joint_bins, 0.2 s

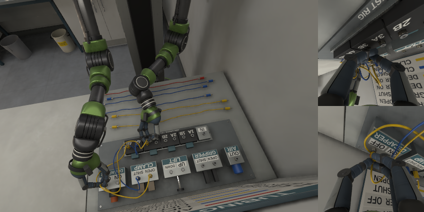R joints 0 24 81 148 57 71, 756 -260 101, 50 11 -86, -52 83 -20, 0, tips 0 -5 143, 12 10 146, -12 8 146. L joints -39 11 89 118 65 113, 618 -65 71, 67 -24 -70, 57 77 28, 0, tips 0 5 142, 12 7 142, -12 -11 146. Torso joints 629. Base. Camera 813 -20 707, -48 4 -87, 17 98 -5

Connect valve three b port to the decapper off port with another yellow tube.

128 128 131 129 130 126 0 128 122 134 128 134 132 128 133 132 128 128 128 128 128 128 0 128 128 128 128 128 128 128 128 128 128 128 128 128
